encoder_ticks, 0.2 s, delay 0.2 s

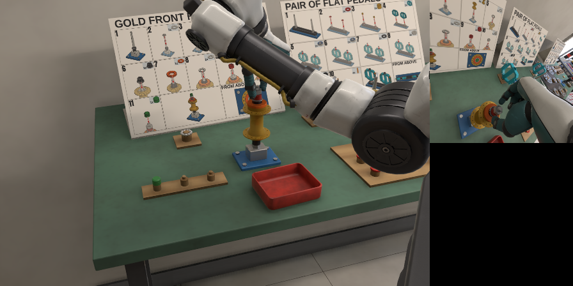R joints 27 15 90 -27 -114 77, 455 -429 164, 0 0 -100, -9 -100 0, 15, tips 15 26 124, 15 68 125, 6 43 74, -10 41 66, -21 39 60. Torso joints 457. Base. Camera 164 245 458, 44 -75 -50, -87 -49 -4
2360,2216,3067,1746,752,2919,15,15,26,124,15,68,125,6,43,74,-10,41,66,-21,39,60,457,0,0,2048

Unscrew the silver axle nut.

2359,2215,3068,1745,752,2919,6,15,32,124,16,60,125,6,44,74,-10,41,65,-21,39,60,457,0,0,2048
